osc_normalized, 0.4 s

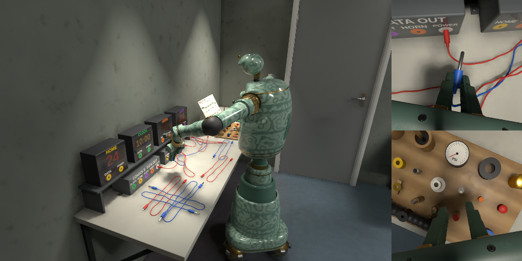R 297 -592 125, 20 15 -97, 60 -80 0, 29. L 478 382 114, 35 -12 -93, -30 -95 1, 12. Base. Camera -164 1469 753, 38 -86 -34, -92 -40 -2

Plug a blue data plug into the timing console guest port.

[0.000, 0.000, 0.000, 0.000, 0.000, 0.000, 0.46, 0.054, 0.526, -0.186, 0.000, -0.003, 0.332, 1.00, 0.000, 0.000, 0.000]
